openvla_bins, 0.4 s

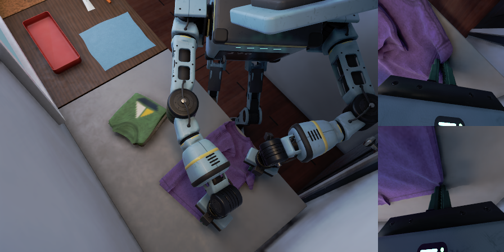R 54 326 988, -26 54 80, 70 68 -23, 3. L 241 162 1070, -10 39 91, 88 46 -11, 10. Base. Camera 1827, 2 -43 -90

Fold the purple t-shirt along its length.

128 128 128 128 128 128 12 128 128 128 128 129 128 16 128 128 128
